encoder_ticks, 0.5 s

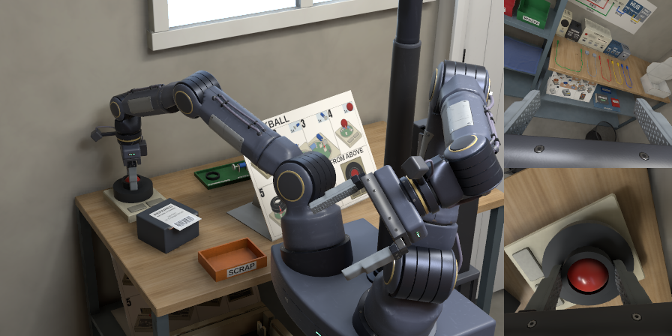R joints 63 51 -18 43 9 68 -59, 261 -772 70, 0 0 -100, -26 -96 0, 58. L joints 60 -33 9 105 54 75 127, 347 331 520, 84 -29 -45, -10 -91 40, 110. Torso joints 588. Base. Camera 943 1181 1172, -42 -78 -46, -88 48 0
2762,2625,1841,2542,2148,2822,1379,58,2731,1678,2156,3237,2664,2898,3491,110,588,0,0,2048

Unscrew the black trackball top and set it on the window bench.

2794,2619,1925,2542,2073,2822,931,48,2731,1678,2155,3237,2664,2898,3490,110,588,0,0,2048
